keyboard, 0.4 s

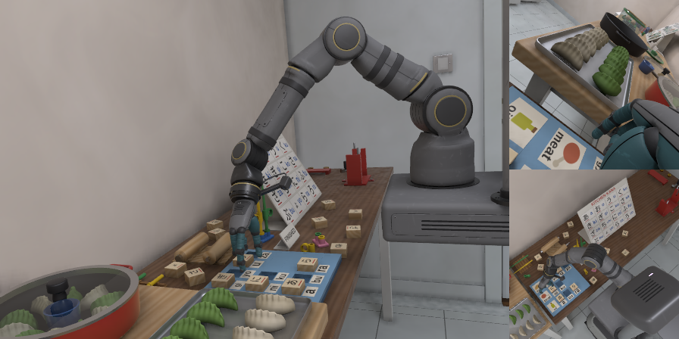R -41 312 763, 11 99 -6, -46 0 -89, 39, tips 13 4 105, 12 74 105, 5 37 62. Base. Camera 404, -2 18 98, 99 10 0

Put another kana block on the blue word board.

> a1 r2 s4 x1
